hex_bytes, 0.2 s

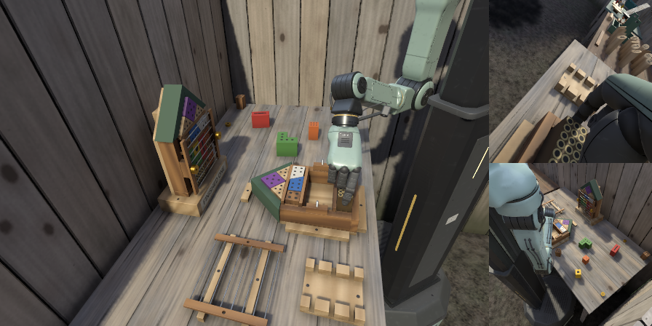R 222 525 564, 0 100 1, -28 1 -96, 48, tips 20 12 149, 19 104 150, 8 54 76, -13 52 68. Base. Camera 637, -6 59 80, 99 10 0

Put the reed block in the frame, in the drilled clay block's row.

80780A8C6800800800B7C7EE7F880A800800800800800800800800800800800800
